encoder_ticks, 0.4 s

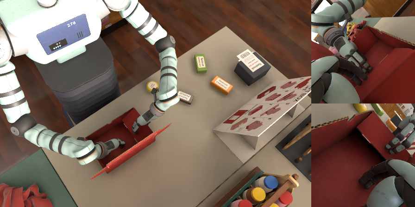R joints 38 20 -29 83 91 -94 -26, 467 -51 15, 1 0 -100, 0 100 0, 45, tips 12 11 104, 18 68 105, 4 68 105. L joints 35 33 -28 93 104 -83 -29, 460 91 58, 2 -20 -98, -7 98 -20, 49, tips 13 -7 104, 18 -69 105, 4 -69 105. Torso joints 255. Base. Camera 830 -90 1123, -36 25 -90, 55 84 1
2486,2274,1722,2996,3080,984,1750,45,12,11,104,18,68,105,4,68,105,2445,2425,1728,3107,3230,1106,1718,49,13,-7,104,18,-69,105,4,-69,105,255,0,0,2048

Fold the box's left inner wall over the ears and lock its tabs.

2482,2268,1722,2979,3073,992,1732,42,11,15,104,18,68,106,3,71,106,2519,2424,1631,3096,3139,1051,1855,29,13,-15,104,18,-64,105,4,-65,105,254,0,0,2048
